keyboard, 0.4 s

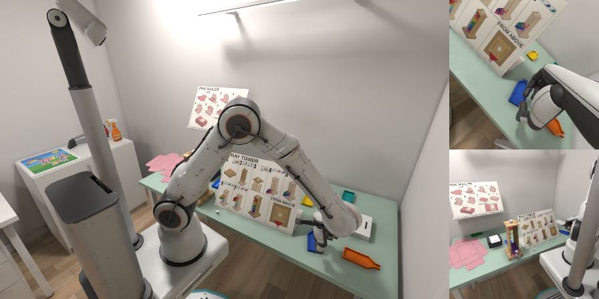R 333 714 606, -2 100 0, 31 1 95, 3, tips 25 49 155, 26 84 157, 9 62 105, -14 57 94, -30 56 85. Base. Camera 1561, -2 42 91, 100 5 0

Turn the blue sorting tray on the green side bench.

> f9
